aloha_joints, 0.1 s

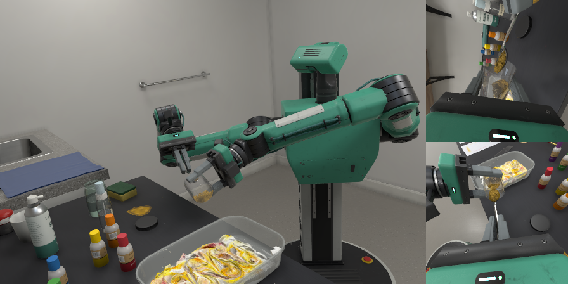R joints -45 70 83 127 -75 75 -6, 418 -474 134, 71 36 -61, 46 -89 0, 7. L joints 118 -20 -104 79 -133 36 -2, 530 -421 122, 56 -74 -37, -23 30 -93, 57. Torso joints 414. Camera 1289 -248 480, -94 -15 -29, -12 99 -10
[2.066, -0.350, -1.819, 1.371, -2.323, 0.625, -0.034, 0.52, -0.783, 1.220, 1.442, 2.208, -1.301, 1.304, -0.100, 0.06, 0.414]

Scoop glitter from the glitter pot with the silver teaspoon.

[2.066, -0.350, -1.819, 1.372, -2.323, 0.625, -0.034, 0.36, -0.783, 1.220, 1.442, 2.209, -1.302, 1.303, -0.100, 0.00, 0.414]
